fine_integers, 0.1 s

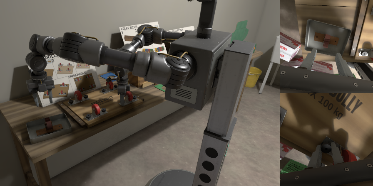R 459 44 46, 0 0 -100, 51 -86 0, 26. L 641 441 174, 0 0 -100, -47 -88 0, 52. Base. Camera -216 1004 751, 44 -76 -48, -85 -52 4
45866,4387,4552,30264,8304,-61,2563,64141,44056,17377,-30485,7540,14,5154,0,0,0

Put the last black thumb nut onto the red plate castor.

46000,4321,4535,31380,-907,-77,2020,64214,44055,17378,-30484,7539,18,5154,-8,0,3
